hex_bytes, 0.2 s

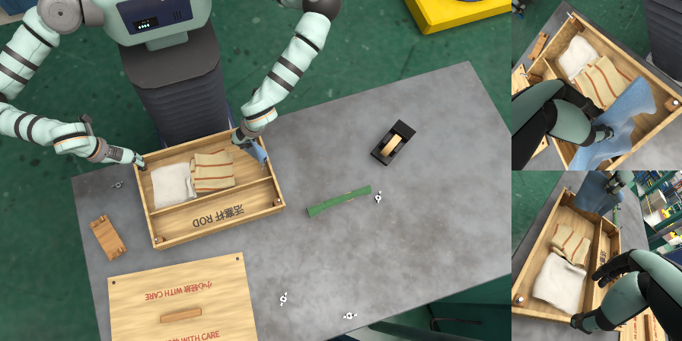R -346 1028 355, -9 100 0, 99 9 -11, 50, tips 13 8 105, 17 71 105, 4 70 105. L -6 1050 435, 38 92 13, 87 -40 29, 0, tips 13 -29 105, 18 -42 105, 1 -41 107. Base. Camera 2091, 1 95 31, 100 -1 0

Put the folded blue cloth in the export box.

8008008008008008005F68008008008008008008008008007FD7AD8E365A7FF815FFF800800800800800800800800800800800800
